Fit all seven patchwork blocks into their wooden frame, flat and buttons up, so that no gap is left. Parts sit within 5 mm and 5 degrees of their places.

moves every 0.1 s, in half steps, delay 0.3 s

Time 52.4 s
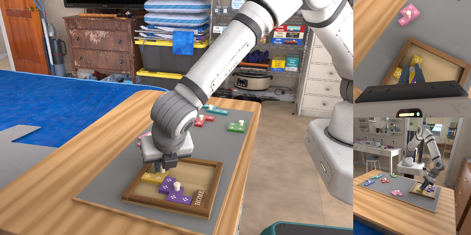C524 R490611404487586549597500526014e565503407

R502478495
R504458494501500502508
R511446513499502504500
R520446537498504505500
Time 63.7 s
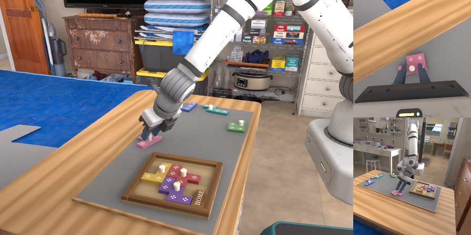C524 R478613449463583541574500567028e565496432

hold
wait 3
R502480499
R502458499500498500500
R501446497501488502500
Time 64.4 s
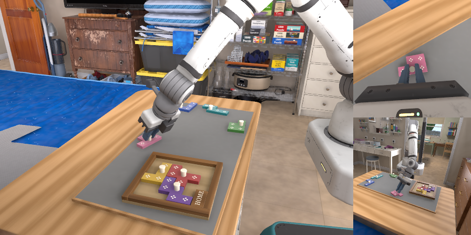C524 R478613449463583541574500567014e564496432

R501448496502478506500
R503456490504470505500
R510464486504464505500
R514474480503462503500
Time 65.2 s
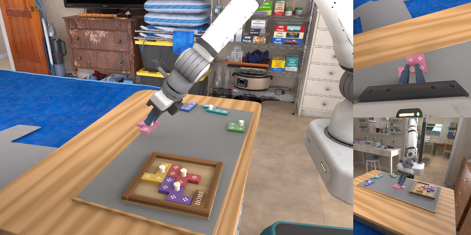C524 R480598445448581529549500587014e576486434

R524494472502462499500
R523496470502462499500
R525498470504462499500
R525496470502462499500
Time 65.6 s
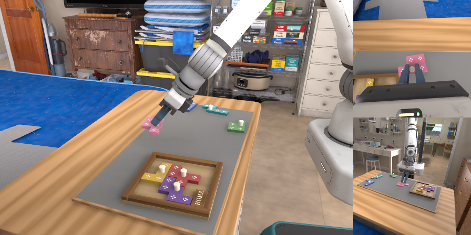C524 R485596439443580516524498597014e583482435

R528498471502464499500
R528500471502464499500
R528500471502462499500
R530502470501462497500
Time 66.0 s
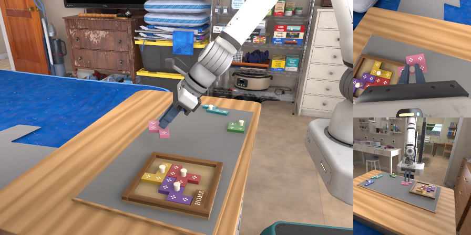C524 R490595433440580501497496600014e588479437

R528502471501462497500
R529502468501462497500
R530502470502462499500
R530502470500464500500
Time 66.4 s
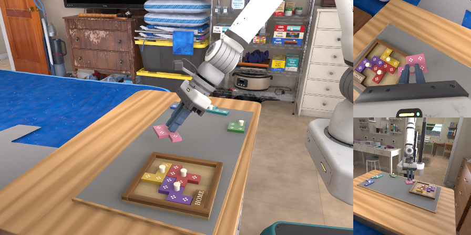C524 R495595427443581486470495595014e591478438

R528504473499462498500
R528504473501462497500
R528504473501462497500
R530506470499462496500
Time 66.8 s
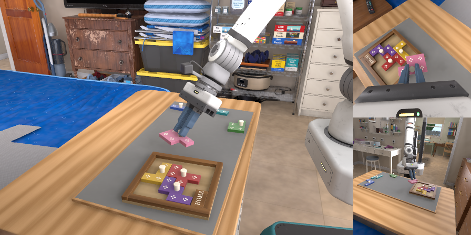C524 R501596420449582472445494583014e593477439

R530508472499464496500
R529510475499464496500
R529512475501464496500
R523522481500466494500
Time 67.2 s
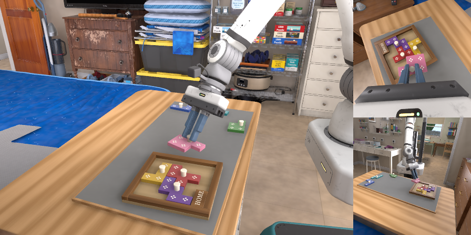C524 R507597414461583459424496565014e592477439

R518532485500470494500
R510538492499482496500
R503534497
R500520500
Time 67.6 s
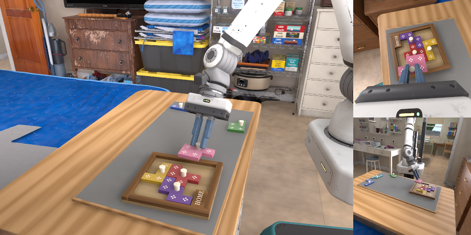C524 R513601409475584451410499544014e589479439

R500508500
hold
hold
R499502498
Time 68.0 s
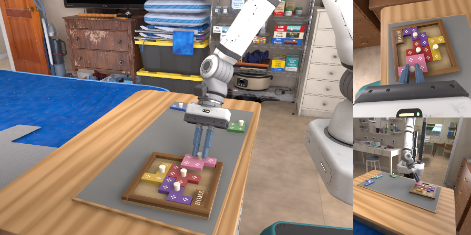C524 R514607409479584450408500539014e583482439

R499508496
R499510498
R500510500
R500510500
R500510500
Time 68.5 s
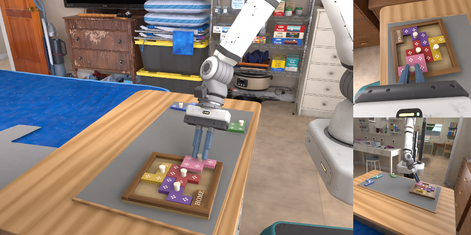C524 R514608408478584450408500539014e582483439

R500512500
R500512500
hold
hold
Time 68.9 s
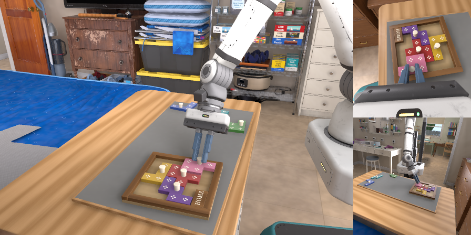C524 R513610408478584450408500539014e580484439

hold
R502500499500500500510
R502500499500500500508
hold
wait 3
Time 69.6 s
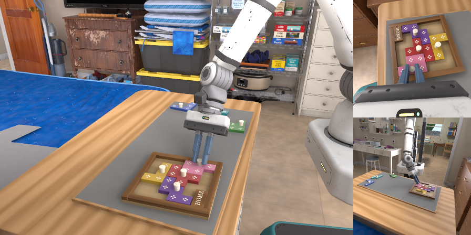C524 R514611408478584450408500539014e579484439

hold
hold
R501490504
R503470508
R509452520501500502508
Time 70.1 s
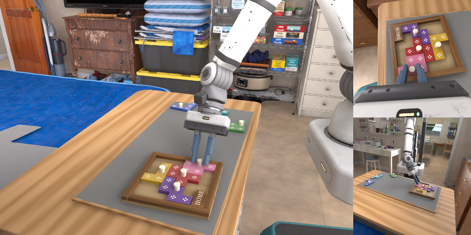C524 R514611408478584450408500539022e579484439

R519446536502496506500
R533454556503494508500
R546468575505494507500
R555482587505496502500
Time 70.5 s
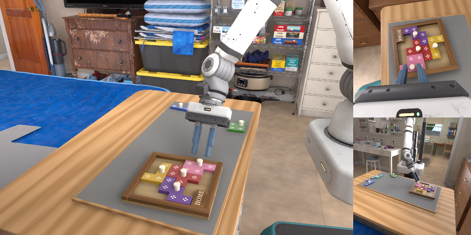C524 R515604411478584450408499539029e584481440

R556490590504496501500
R556496590504498499500
R559498592506500498500
R559500592
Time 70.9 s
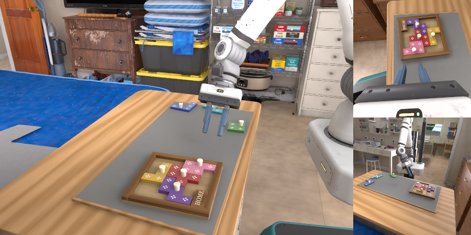C524 R525598427476584451407494535030e595476445

R559502592504502499500
R559506592
R559506592503504497500
R557508592503504497500
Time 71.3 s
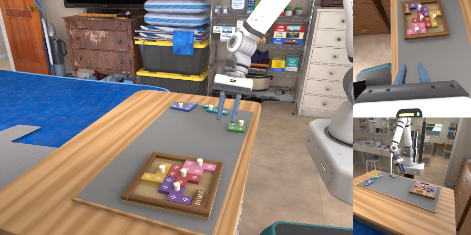C524 R538597449477585453407494535030e605473453

R556510590501504497500
R552518579498502494500
R543530561497500492500
R527538533497500492500
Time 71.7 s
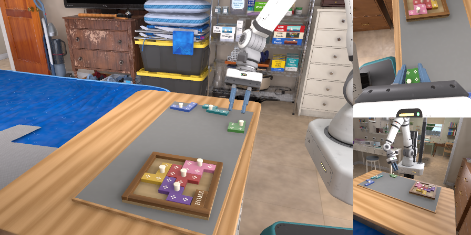C524 R549599465476586455407494537030e608473458

R508538504496500495500
R498530490499498496500
R497516492
hold
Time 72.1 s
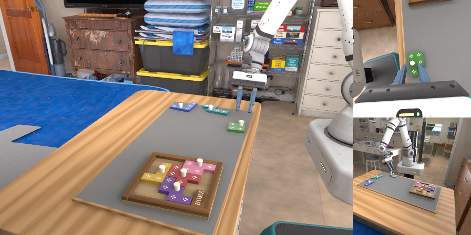C524 R557605475480586453408499538030e606475466

hold
hold
R494512494
R491522486
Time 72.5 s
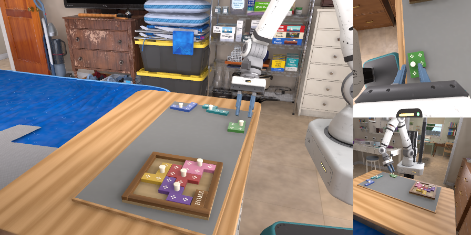C524 R557608474481586452407500537030e603477469

R490526484
R493520488500500500470
R497512492
hold
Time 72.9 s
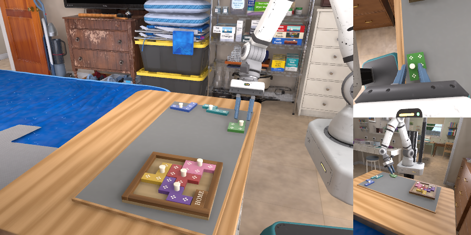C524 R555611472481586452407500537030e601478470

R500502500
hold
hold
hold
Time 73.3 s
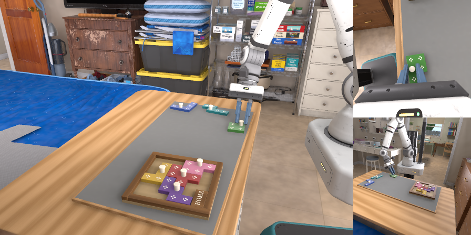C524 R555613471481586452407500537016e599479470

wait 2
R500480500
R497458499501502502500
R490442489506508506500
R477440477510516511500
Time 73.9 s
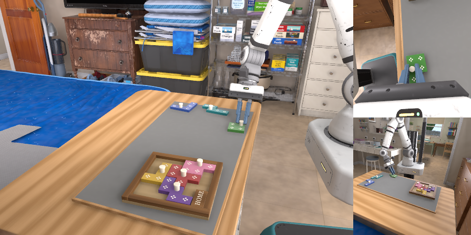C524 R555613471481586452407500537014e598479471

R457452452513524512500
R441466432511528513500
R431480421509530512500
R430486419506532511500
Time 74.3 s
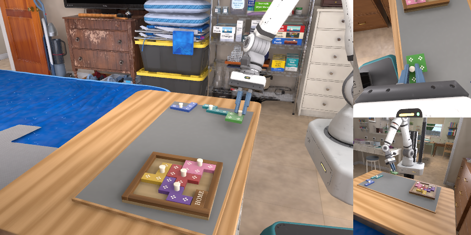C524 R551601468473587459411493545014e608474461

R430490417503532508500
R429492415502532506500
R429494415500532506500
R429496415498534507500
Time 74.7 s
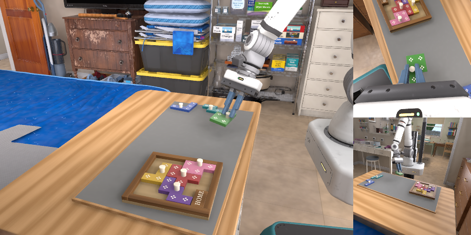C524 R535597449458587474425483565014e613471447

R432498416498536505500
R432498418497536503500
R435498421495536504500
R437498425495536504500
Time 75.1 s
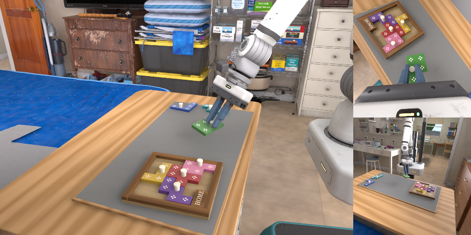C524 R520596431450585486444481581014e607472440

R440498428495538504500
R443498431492538503500
R447498436492536503500
R450500439492536501500
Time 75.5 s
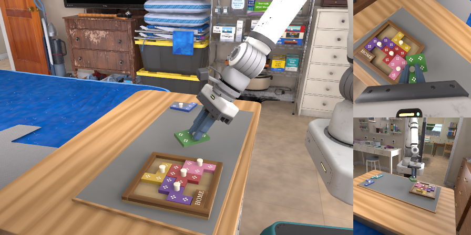C524 R507597415445584498468482593014e598475431

R453500440492536501500
R456502443490536502500
R457504445490536502500
R458504447490536502500
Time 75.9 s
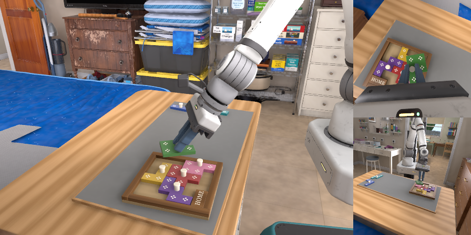C524 R498597404445584506492487599014e591479425

R459506447489536500500
R463510450487534500500
R465520455489530500500
R473530465493524498500
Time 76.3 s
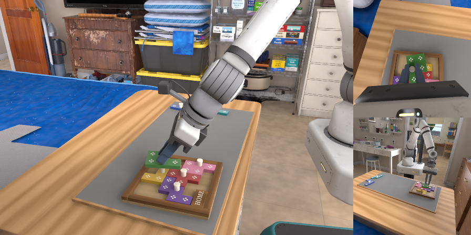C524 R489598392448584515518494598014e584485416

R484536478
R495534491
R500520500498500501500
R501506502
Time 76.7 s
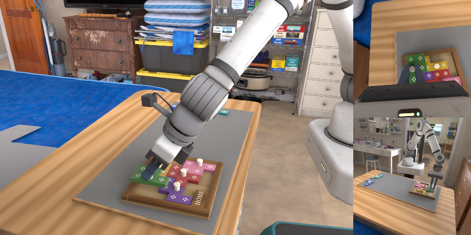C524 R482603384452586520538499593014e576493408

R501500502
hold
hold
R502504499
